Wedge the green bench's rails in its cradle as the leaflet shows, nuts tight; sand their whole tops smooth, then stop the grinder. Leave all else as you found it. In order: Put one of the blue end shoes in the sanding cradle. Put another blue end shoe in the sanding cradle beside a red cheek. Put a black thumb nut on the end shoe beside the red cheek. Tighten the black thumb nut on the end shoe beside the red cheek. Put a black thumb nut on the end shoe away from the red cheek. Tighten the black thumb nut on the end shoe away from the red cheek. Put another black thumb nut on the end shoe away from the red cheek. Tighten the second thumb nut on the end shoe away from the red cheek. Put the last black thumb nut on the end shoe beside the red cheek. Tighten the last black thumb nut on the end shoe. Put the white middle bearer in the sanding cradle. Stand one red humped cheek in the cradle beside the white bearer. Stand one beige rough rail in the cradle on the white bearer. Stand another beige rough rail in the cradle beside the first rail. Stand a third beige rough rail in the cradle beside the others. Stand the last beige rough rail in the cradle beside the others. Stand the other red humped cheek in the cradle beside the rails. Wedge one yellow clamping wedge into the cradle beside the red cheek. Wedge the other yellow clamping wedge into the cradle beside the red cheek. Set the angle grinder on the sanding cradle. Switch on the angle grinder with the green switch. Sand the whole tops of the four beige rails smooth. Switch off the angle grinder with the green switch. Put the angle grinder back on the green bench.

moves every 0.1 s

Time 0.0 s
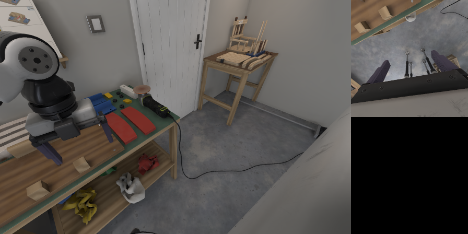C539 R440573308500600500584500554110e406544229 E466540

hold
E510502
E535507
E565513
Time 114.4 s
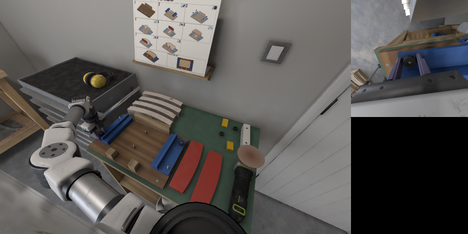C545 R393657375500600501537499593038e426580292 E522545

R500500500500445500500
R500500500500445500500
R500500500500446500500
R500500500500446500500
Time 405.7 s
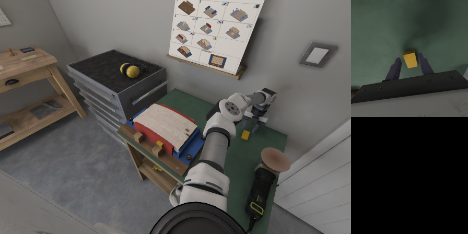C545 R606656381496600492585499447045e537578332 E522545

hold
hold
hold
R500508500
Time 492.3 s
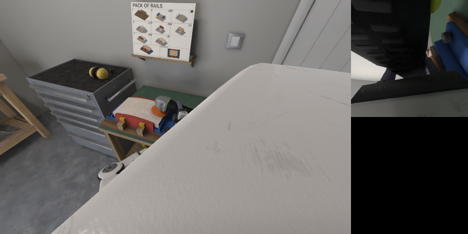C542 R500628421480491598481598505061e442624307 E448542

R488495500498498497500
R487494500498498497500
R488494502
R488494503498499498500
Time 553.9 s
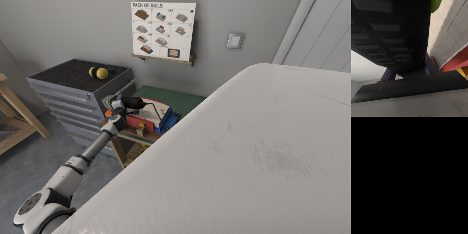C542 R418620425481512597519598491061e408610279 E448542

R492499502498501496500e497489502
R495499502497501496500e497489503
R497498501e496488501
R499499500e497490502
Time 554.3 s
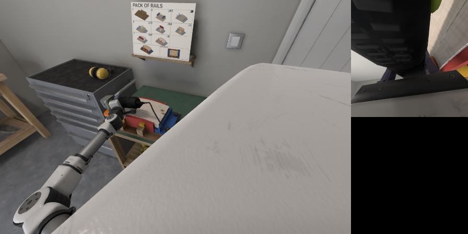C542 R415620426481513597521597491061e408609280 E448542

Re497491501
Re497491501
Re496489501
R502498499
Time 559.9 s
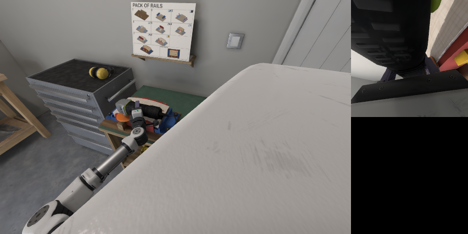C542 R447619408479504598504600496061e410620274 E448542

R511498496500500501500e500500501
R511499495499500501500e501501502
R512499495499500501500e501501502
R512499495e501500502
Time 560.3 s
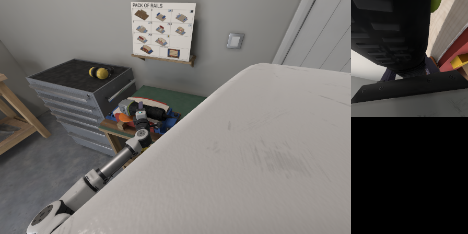C542 R452620407480503598502600498061e412621275 E448542

R511499495499500500500e501500502
R511500496499500501500e501500502
R511500496499500501500e501501502
R512500496499500500500e501501502
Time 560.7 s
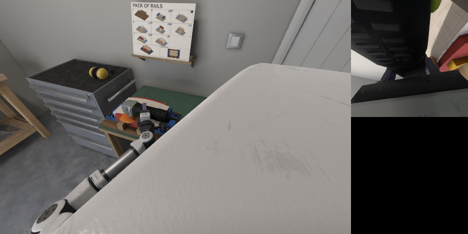C542 R456620405479501598498600499061e413623276 E448542

R511500495499500500500e501501502
R511500496499500500500e501501502
R511500496499500500500e501501503
R513499496499501500500e502501503
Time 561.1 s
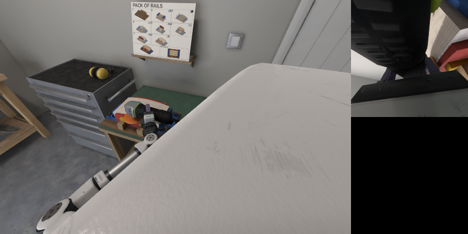C542 R460621403479500598496600499061e414625277 E448542

R512499496499501500500e502501502
R511499496500500500500e502501502
R511499495500500500500e502501503
R512499495500500500500e502502503
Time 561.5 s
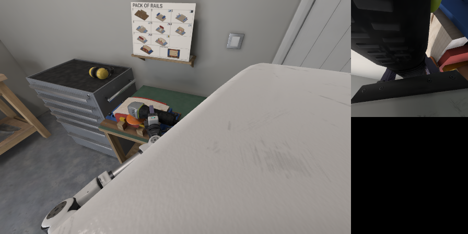C542 R466622401479499598494600500061e416626278 E448542

R512499496500500501500e503502503
R511499496500500501500e503502503
R511500495500500501500e502502502
R510500495500500501500e503502503
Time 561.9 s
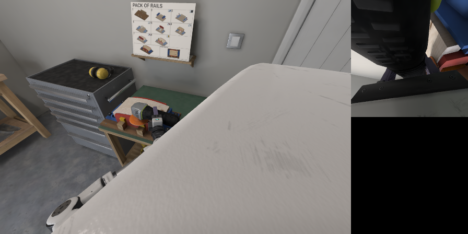C542 R470623399480497598492600502061e417627279 E448542

R511500496499500501500e503502503
R511500496499500501500e503502503
R511501495500500501500e504502504
R510501495500500501500
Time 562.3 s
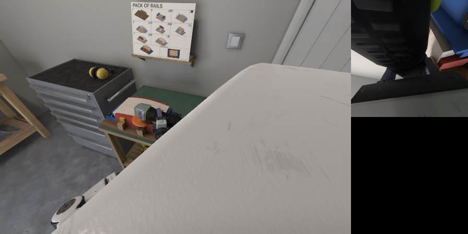C542 R475624398480495598489599503061e419629280 E448542

R510500496499500501500
R511500496499500501500
R511501496
R511501496500500501500
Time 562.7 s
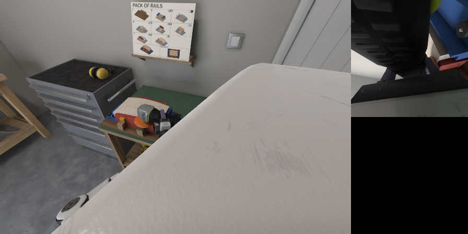C542 R480625396480494598486599503061e421630281 E448542

R511501496
R511500496500500501500
R511500496
R511500496500500501500
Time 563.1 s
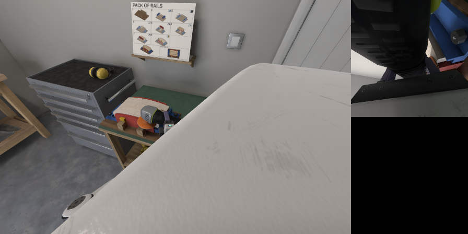C542 R484626394480493598484599504061e423632282 E448542

R511500496
R511500496500500501500
R511501496501500502500
R511501495
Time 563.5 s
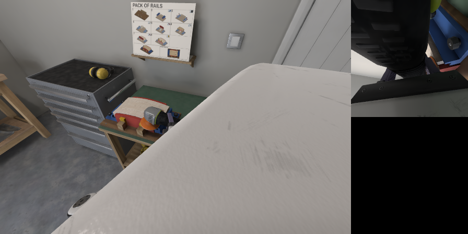C542 R489628393480491598481598505061e426634284 E448542

R509500496500499501500
R507500497500499501500
R505500498500500501500
R504499498
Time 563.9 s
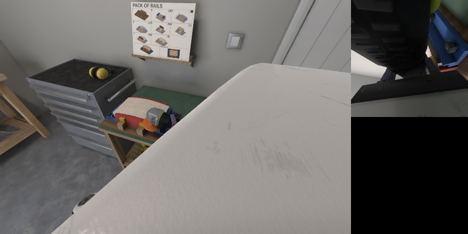C542 R492629391480490598480598506061e428635285 E448542

hold
hold
hold
hold
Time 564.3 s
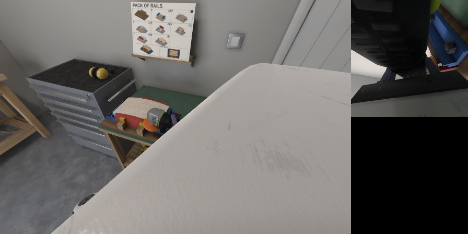C542 R493629391481490598479598506061e428635285 E448542

hold
hold
hold
hold
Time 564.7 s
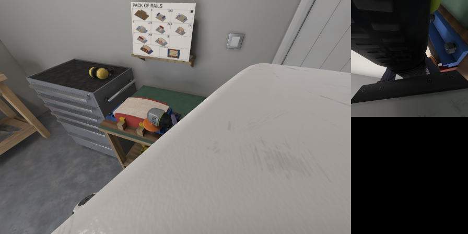C542 R493629391481490598479598506061e428635285 E448542

hold
hold
hold
hold
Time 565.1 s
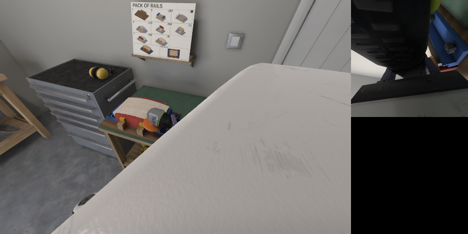C542 R493629391481490598479598506061e428635285 E448542

hold
hold
hold
hold
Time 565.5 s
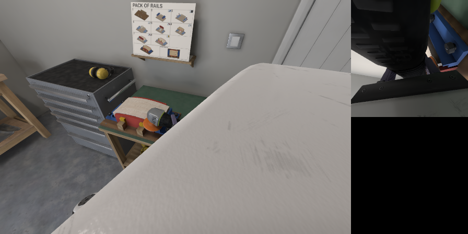C542 R493629391481490598479598506061e428635285 E448542

R497497499
R495497498
R493496498499499499500e495496499
R492496499
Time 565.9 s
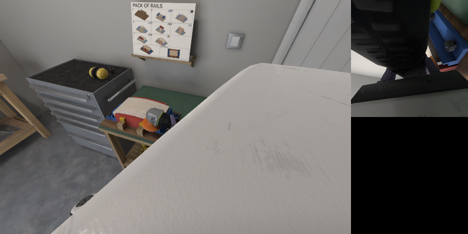C542 R491629391481490598480598506061e427634284 E448542

R490495500498499498500
R488494500498499497500
R488494500
R488494500499499498500
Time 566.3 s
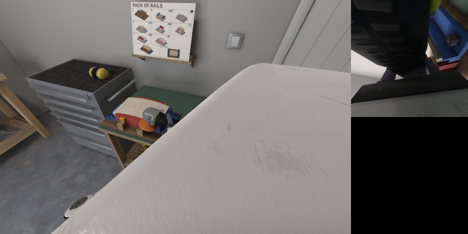C542 R487627391480492598482598504061e424633282 E448542

R489494501499499498500
R489494503499499498500
R489494504499500498500
R489494503499500497500
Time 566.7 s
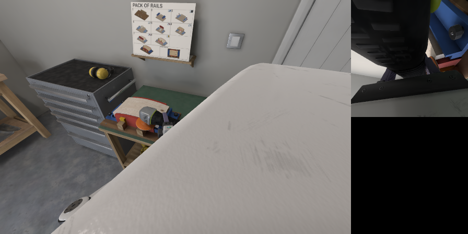C542 R482626392480493598484599504061e421632280 E448542

R489494503499500497500
R490494503499500497500
R489495503498500497500
R490495503e494493499
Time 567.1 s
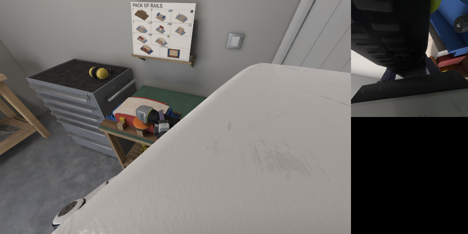C542 R477624394480494598487599503061e419630278 E448542

R489495504498499497500e494494499
R489495504e495495498
R489496503499500498500e495496497
R489496503498500497500e495495497
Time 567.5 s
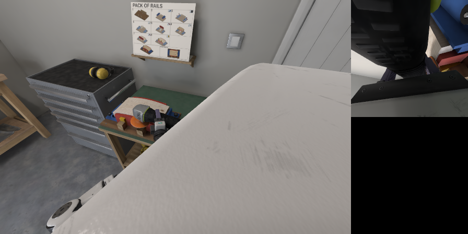C542 R472623396480496598489599502061e417628277 E448542

R489495503e495495498
R490496503498499497500e495495498
R489496503e496496498
R488496503499499498500e495495497
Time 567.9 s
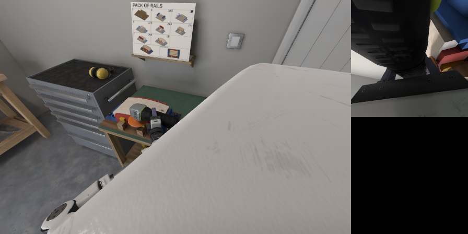C542 R468622397480497598492600501061e415627276 E448542

R489496503498500498500
R490495503498500497500
R490495503
R490496503499500498500
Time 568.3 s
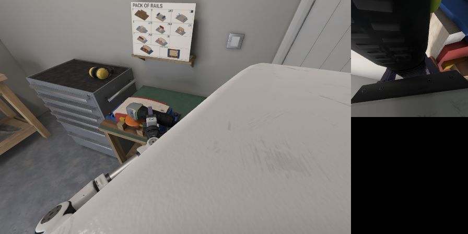C542 R463622399480499598495600500061e414625275 E448542

R490496503499500497500
R489495503498500497500
R490495503498500497500
R490496503498500497500
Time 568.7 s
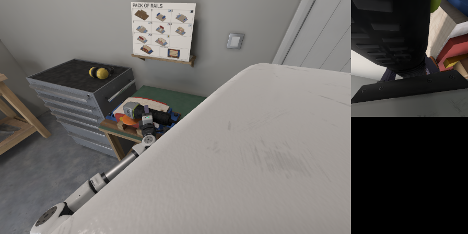C542 R459621401480500598496600499061e412624274 E448542

R490497503499500497500
R489497503498500497500
R489497503e495492500
R489497503498500497500e495492499
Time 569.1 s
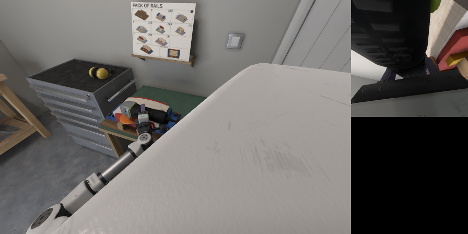C542 R454620403480501598499600499061e411622273 E448542

R489497503498500497500e495493498
R489497503498500497500e495493499
R490497503498500497500e495493499
R490497503e496493499
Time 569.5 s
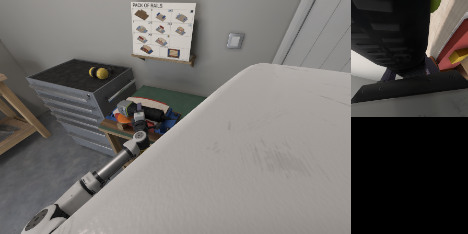C542 R449619404480502598502600498061e410620272 E448542

R489497503498499497500e496493499
R490497502498500497500e496493499
R489497502498500498500e495493499
R489497502498500498500e496493499
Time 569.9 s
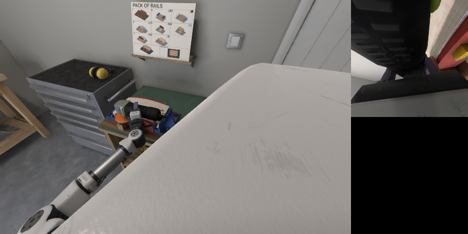C542 R445619406480504598505600497061e409619271 E448542

R489497503498499497500e496493500
R490496503e496492500
R491497503498501497500e496492499
R490497503498501497500e496493498
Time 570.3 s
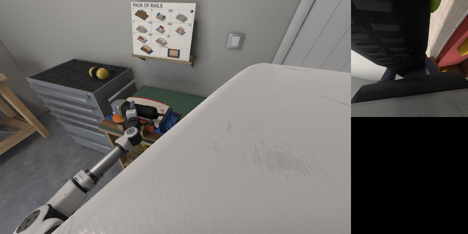C542 R440619408480505598506600496061e408617271 E448542

R490497503498500497500e496493499
R491497503498500496500e496492500
R491497503e496492500
R490498502498500497500e495492499
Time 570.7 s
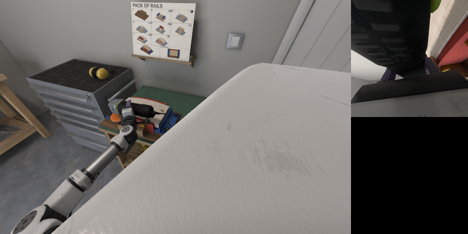C542 R434619410480507598509599495061e407616270 E448542

R490498503498500497500e495491500
R489498503498500497500e496491500
R490498503498501497500e496490500
R490498502498500497500e496490500
